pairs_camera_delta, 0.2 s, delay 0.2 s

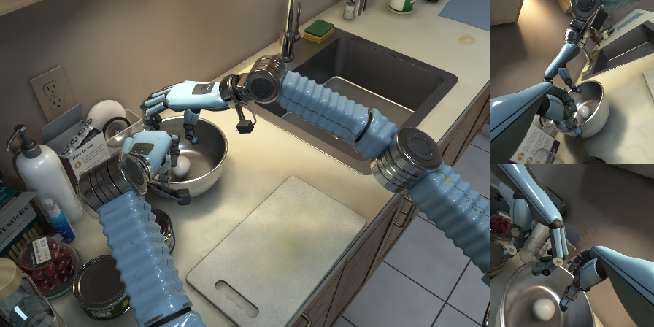R -151 -65 881, -17 65 74, -96 -27 1, 70, tips 16 45 128, 25 132 127, 6 132 127, -11 133 122, -27 136 106. L -155 18 814, 0 62 78, -6 78 -62, 42, tips 16 -60 127, 25 -118 127, 6 -118 127, -11 -119 122, -28 -122 106. Camera 724, 0 -69 -73

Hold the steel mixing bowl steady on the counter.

R: position x=+0 y=+0 z=+0 grip=-1 thumb thumb_x=+0 thumb_y=+0 thumb_z=+0 index index_x=+0 index_y=-1 index_z=+0 middle middle_x=+0 middle_y=+0 middle_z=+0 ring ring_x=+0 ring_y=-1 ring_z=+0 little little_x=+0 little_y=+0 little_z=+0 | L: position x=+1 y=+9 z=+12 rotation rx=+0.0 ry=+0.0 rz=+0.0 grip=-11 thumb thumb_x=+0 thumb_y=-5 thumb_z=-1 index index_x=+0 index_y=+5 index_z=+0 middle middle_x=+0 middle_y=+5 middle_z=+0 ring ring_x=+0 ring_y=+5 ring_z=+0 little little_x=+0 little_y=+5 little_z=+0
